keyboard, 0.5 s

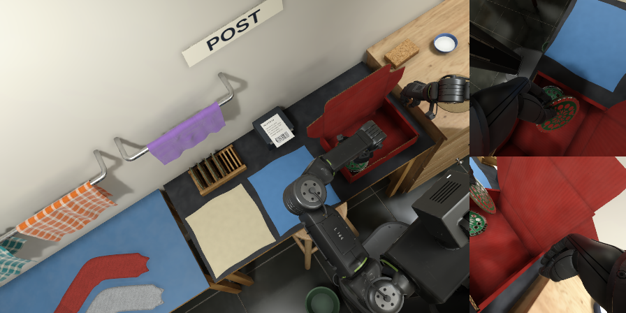R 327 1349 655, 0 100 1, -74 -1 67, 4, tips 13 31 105, 18 47 105, 3 48 106, -11 48 102, -23 50 92. L 133 1375 520, -18 74 65, -8 -67 74, 1, tips 13 -33 105, 18 -46 105, 3 -45 105, -10 -45 102, -23 -43 92. Base. Camera 1502, -18 92 35, 98 19 0

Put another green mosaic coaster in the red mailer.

R> x1 L> a1 f49 w17 i2 q2 l3 x1
